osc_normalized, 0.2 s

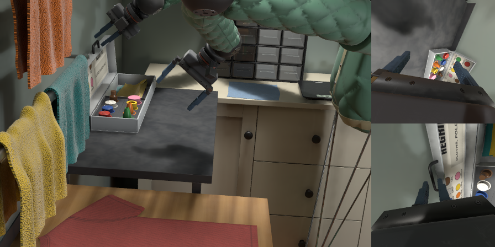R 908 -204 234, 77 2 -64, -64 -1 -77, 23. L 631 62 155, 64 1 -77, 77 1 64, 110. Base. Camera 476 1702 708, 7 -93 -37, -100 -9 4

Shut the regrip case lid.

[0.057, 0.001, -0.049, 0.000, 0.000, 0.000, 0.59, 0.002, 0.001, -0.001, 0.000, 0.000, 0.000, -1.00, 0.000, 0.000, 0.000]
